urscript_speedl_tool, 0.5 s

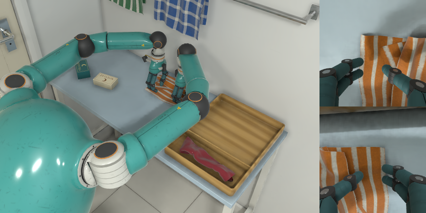R 107 928 1049, -1 100 -1, -66 -1 -75, 33, tips 0 -26 145, 12 24 147, -12 24 147. L -2 927 1136, 0 100 -1, 66 1 75, 33, tips 0 25 146, 12 -25 147, -12 -25 146. Base. Camera 966, 1 68 73, 100 -1 0

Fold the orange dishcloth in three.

speedl(in_tool([-0.001, -0.008, 0.040, -0.01, 0.00, 0.02]), a=5) # right
rq_move(189) # right
set_thumb([0.000, 0.000, 0.000]) # right
set_index([0.000, 0.000, 0.000]) # right
set_middle([0.000, 0.000, 0.000]) # right
speedl(in_tool([-0.006, 0.006, 0.042, 0.00, 0.00, 0.00]), a=5) # left
rq_move(188) # left
set_thumb([0.000, 0.000, 0.000]) # left
set_index([0.000, 0.000, 0.000]) # left
set_middle([0.000, 0.000, 0.000]) # left
set_base([0.000, 0.000, 0.000])
